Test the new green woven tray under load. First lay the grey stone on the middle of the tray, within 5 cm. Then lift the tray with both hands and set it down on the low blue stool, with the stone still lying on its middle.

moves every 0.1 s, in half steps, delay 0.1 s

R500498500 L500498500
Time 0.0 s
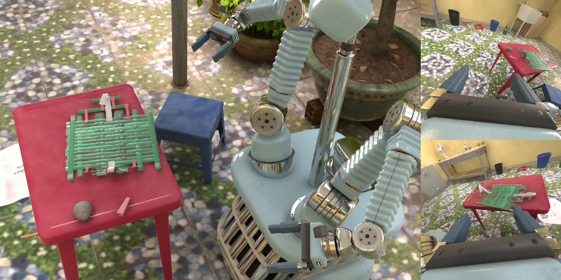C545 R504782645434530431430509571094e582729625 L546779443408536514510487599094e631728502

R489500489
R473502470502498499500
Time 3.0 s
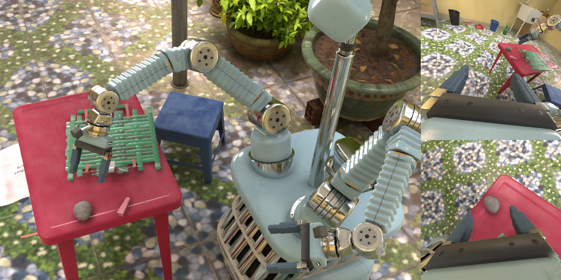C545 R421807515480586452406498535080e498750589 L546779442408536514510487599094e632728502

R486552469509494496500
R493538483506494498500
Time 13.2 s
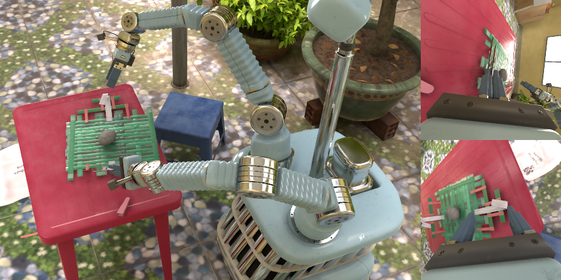C545 R422812638460582460483537592070e517742632 L436817542436550559490419558005e539753476

hold
hold
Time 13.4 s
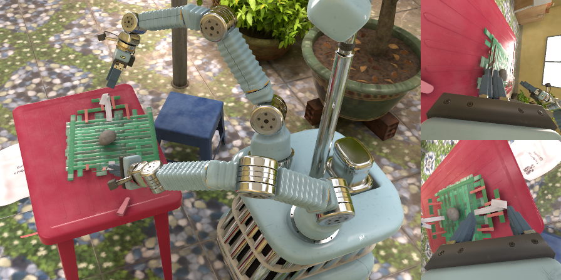C545 R422812638460582460483537592070e517742632 L436817542436550559490419558005e539753476

R499512492
R497528486
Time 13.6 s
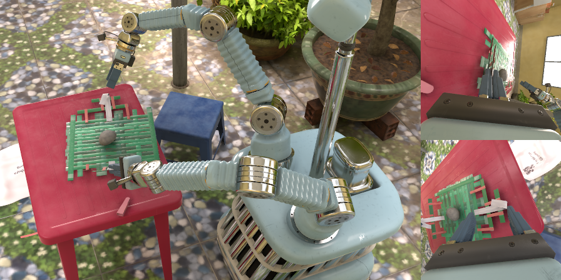C545 R422813638460582460483537592070e516742632 L436817542436550559490419558005e539753476

R495542481
R494544479 L500496500
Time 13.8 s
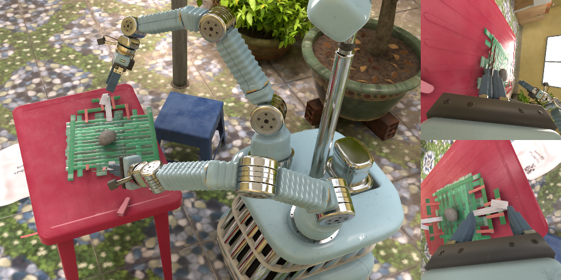C545 R421818636460582460483537592070e515743632 L436817542437550559490419558005e539753476

R495540481
R494530485
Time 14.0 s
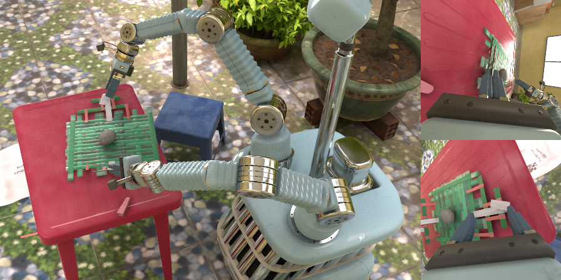C545 R420822634460582460483537592070e514744631 L436817542437550559490419558005e539753477

R496520491
R499512492
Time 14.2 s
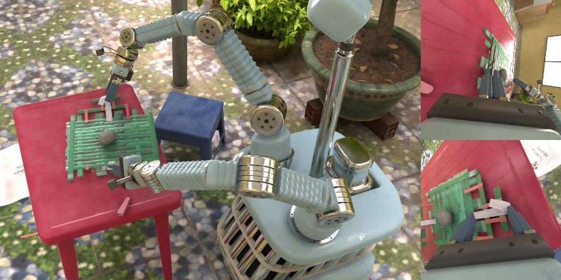C545 R420825633460582460483537592070e512745631 L436817542437550559490419558005e539752477

R503504490
R503498486
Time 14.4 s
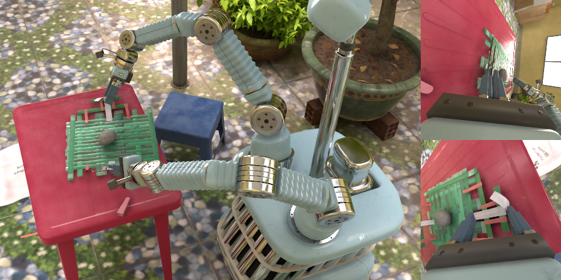C545 R420826632460582460483537592070e512745631 L436817542437550559490419558005e539753477

R504494483 L502498499
R503492481500498500500
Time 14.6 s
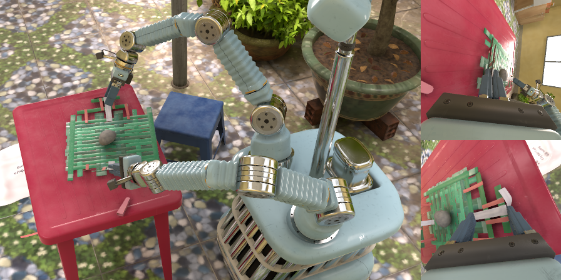C545 R420826631460583460484536592071e513744631 L436817541436550559490419558005e539753477

R505480479
R505470479
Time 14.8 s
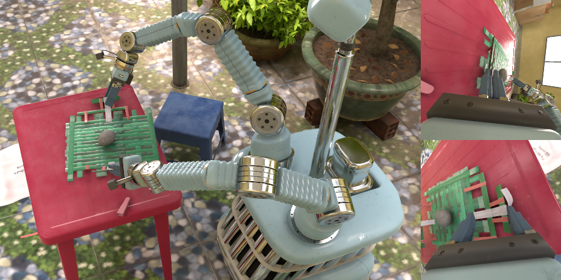C545 R420825629460583460483536592071e513743630 L436817541436550559490419558005e539753476

R504458483
R504456483
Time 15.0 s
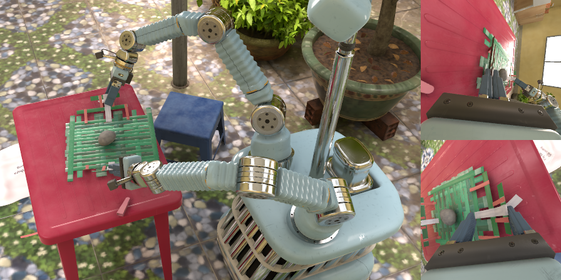C545 R420821627460583460483536592070e515742629 L436817541436550559490419558005e539753476

R503462486
R503472490
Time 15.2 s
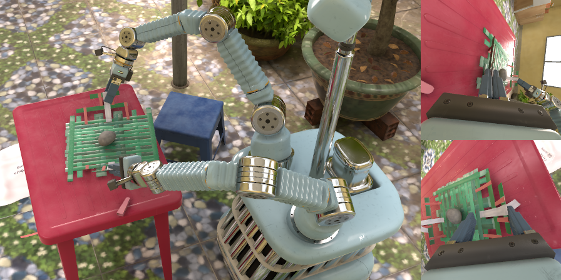C545 R421817626460583460483536592070e516740629 L436817541436550559490419558005e539753476

R502484495
hold
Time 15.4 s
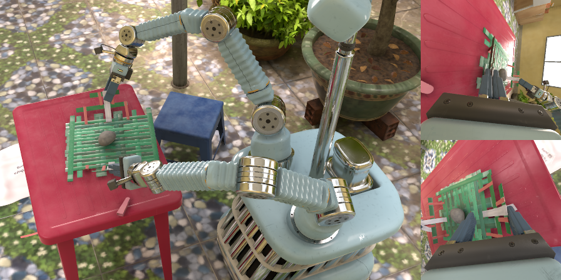C545 R421816625460582460483536592070e517740628 L436817541436550559490419558005e539753476

R502496499
R502496499500500500460
R502496499500500500460
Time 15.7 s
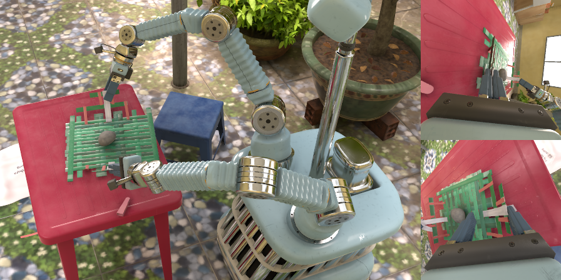C545 R421816625460583460483536592070e517740628 L436817541436550559490419558005e539753476

R502496499500500500460
R500496500500500500460
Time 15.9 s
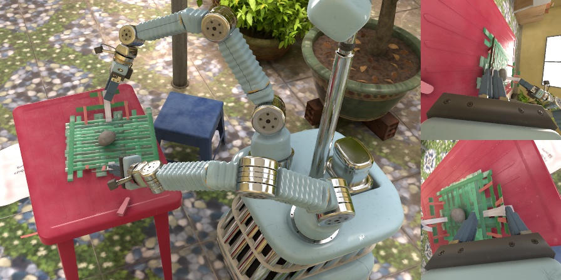C545 R421816625460583460483536592048e517740628 L436817541436550559490419558005e539753476

R500496500500500500460
hold
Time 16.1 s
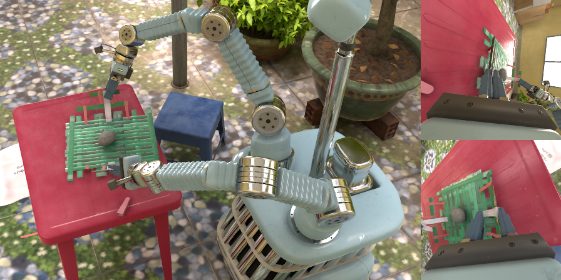C545 R421816625461583460483537591019e517740628 L436817541436550559490419558005e539753476

R502496499
hold
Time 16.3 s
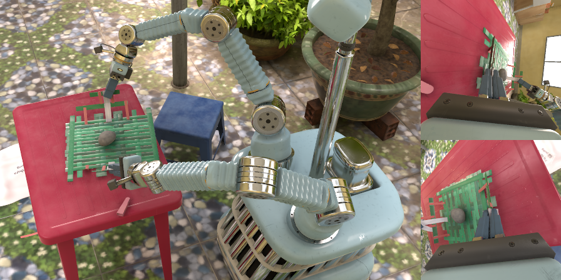C545 R421816625461583460483536592005e517740628 L436817541436550559490419558005e539753476

hold
hold
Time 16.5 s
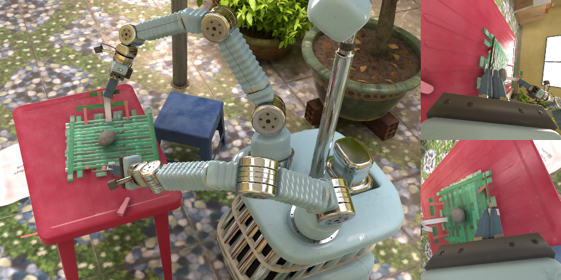C545 R421816625460583460483536592005e517740628 L436817541436550559490419558005e539753476

hold
hold
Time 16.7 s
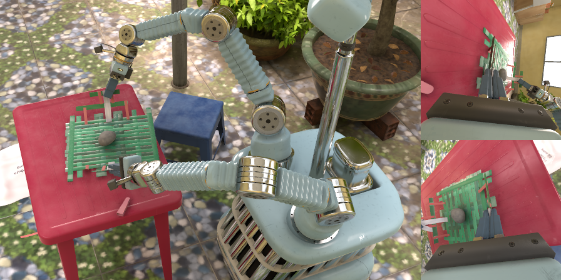C545 R421816625460583460483536592005e517740628 L436817541436550559490419558005e539753476

hold
hold
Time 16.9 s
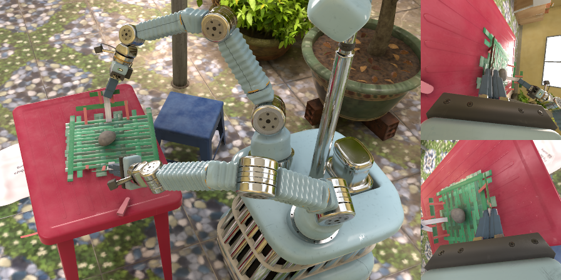C545 R421816625460583460483536592005e517740628 L436817541436550559490419558005e539753476

hold
hold
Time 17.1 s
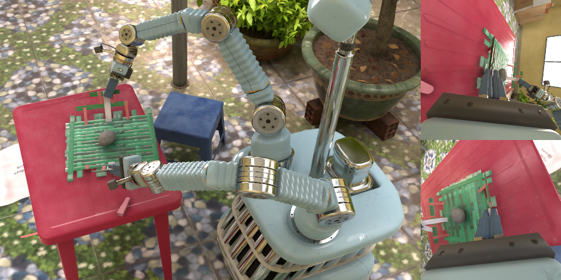C545 R421816625460583460483536592005e517740628 L436817541436550559490419558005e539753476

hold
R501490497 L503490501
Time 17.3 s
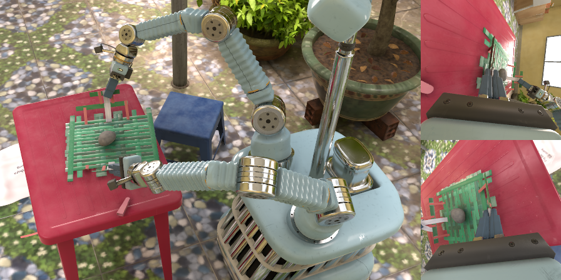C545 R421816625460583460483536592005e517740628 L436817541436550559490419558005e539753476

R501478497 L503480501
R502464499 L502466499
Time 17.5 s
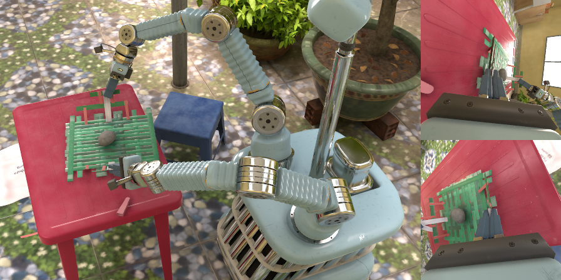C545 R421815625461583459483537591004e517740628 L436816542437550559490419558005e540751478

R503454501 L501454497
R503452501 L501450497
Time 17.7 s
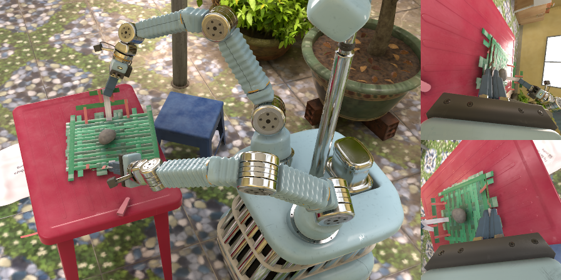C545 R421812625461583459483537591004e518739628 L436813542437550559489419558005e542749480

R501454502 L502456499
R501464502 L501466497
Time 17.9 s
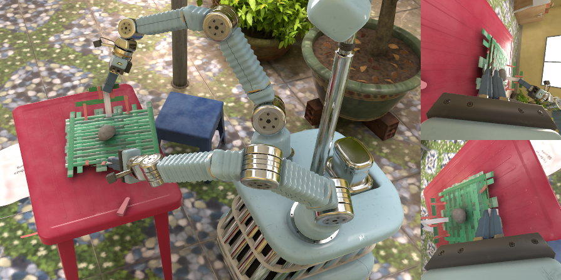C545 R421807625461583460483537591004e519738628 L436808542437550559489419558005e543746482

R500476500 L501476497
R502486499 L502486499
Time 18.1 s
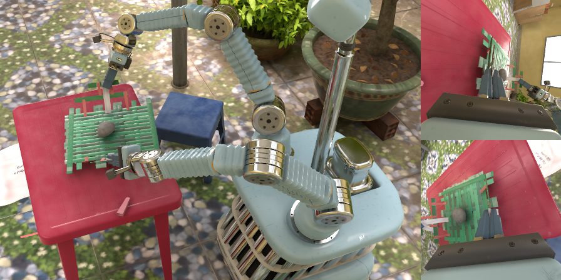C545 R421804625461583460483537591004e520738627 L436805542437550559489419558005e544745483

hold
hold
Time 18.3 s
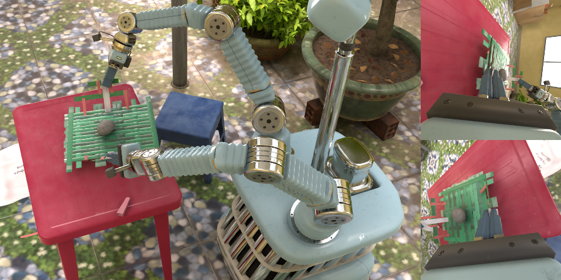C545 R421803625461583460483537591004e520738627 L436805542437550559489419558005e544745484

hold
hold
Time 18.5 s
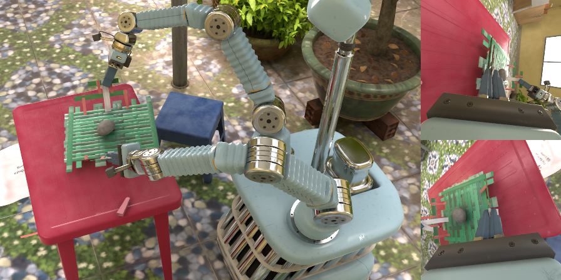C545 R421803625461583460483537591004e520738627 L436805542437550559489419558005e544745484

R508496510 L506496509
R514496520 L512496519e501494519
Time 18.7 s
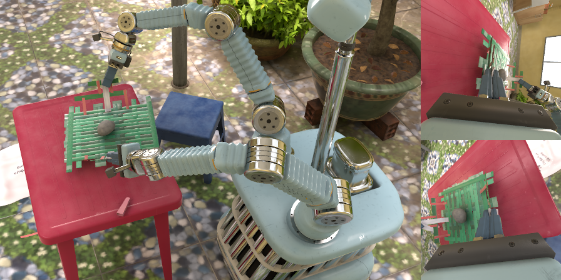C545 R421803625461583459483537591004e520738628 L436805542437550559489419558005e544745484

R524494538501502502500 L518494536500502500500e504490526
R533494551503504501500 L526494550500504500500e502490523
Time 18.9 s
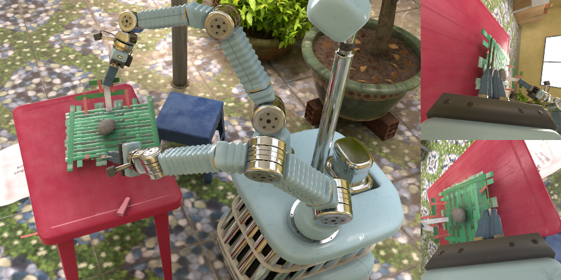C545 R423803628461583460483537591004e521738628 L437805545437550559490419558005e545744487

R545494570502504499500 L534494570
R555494586502506499500 L542496585503506501500
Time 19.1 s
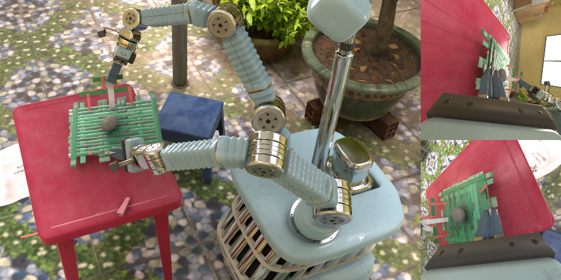C545 R426803634460583461484536592004e524737630 L440805550437550559490419558005e545742489

R561496594501506502500 L545496592503508501500
R562494592503506501500 L544496590503508501500e499496530
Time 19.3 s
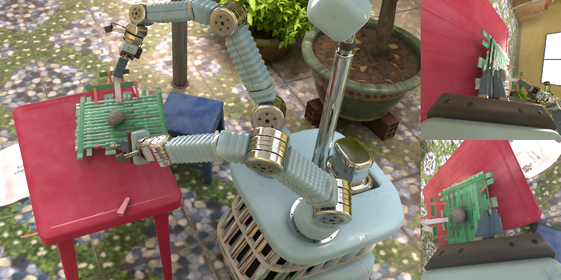C545 R432803643459583462486536592004e527736632 L444805560438550561491419558005e545742490

R563494594503506501500 L545496592502508499500e497496536
R562494592503506501500 L544494590502508499500
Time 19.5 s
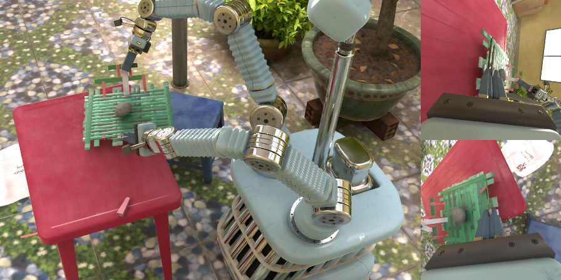C545 R438803653458583463488535593004e529736633 L448805570440550562493419558005e545742494

R564496591502508499500 L546494589503508501500
R566494590502508499500 L547494591503508501500
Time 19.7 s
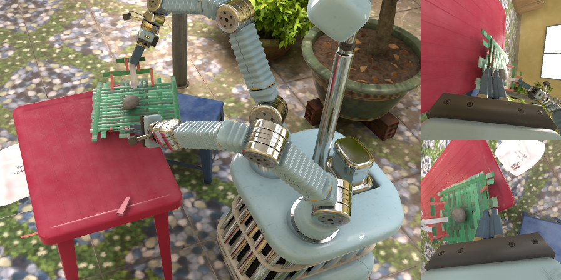C545 R444803663457583465490534593004e531736635 L452805579441549564494418557005e544742496

R565494588503508501500 L545496588503508501500
R566494590504508500500 L544494590503508501500
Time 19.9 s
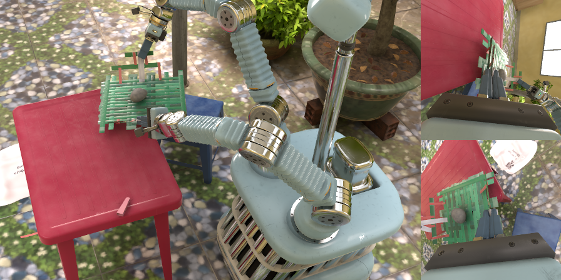C545 R451803672456583466493534594004e532736636 L457805589443549566495418557005e542744498

R567496588504508500500 L545494588502508499500e489510543
R567496590503508501500 L547494591502508499500e495506552
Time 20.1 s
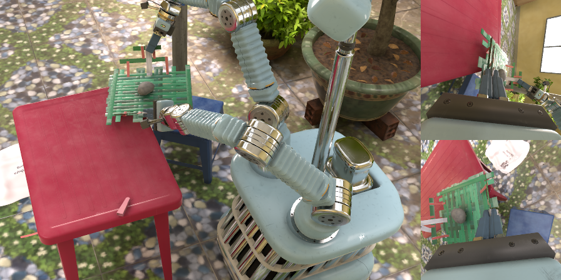C545 R457803682456584469495532594004e532737638 L461805598444549567497418557005e540745502

R567496588503508501500 L546494589503508501500e492508550
R567494588502508499500 L546496589503510501500e490512551
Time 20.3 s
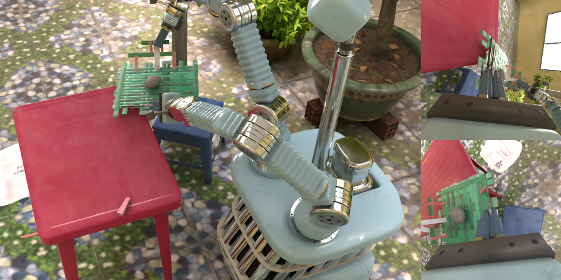C545 R464803691454584471498532595004e531739641 L466804608446549569498418557005e540746507

R569494589502508499500 L548494589503510501500
R569496587503508501500 L548496589503508501500e487520548
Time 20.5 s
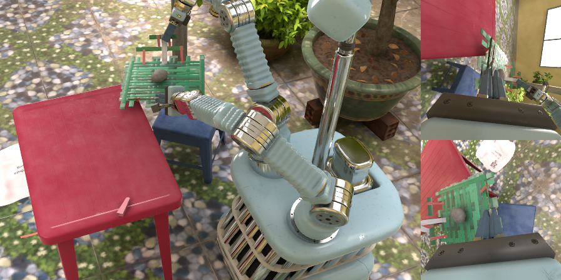C545 R471803700454584472500531595004e530742645 L470805617448548571500417556005e539747512

R570498586504508500500 L549496591503508501500e487522550
R569502582504508500500 L547502587502508499500e490524556
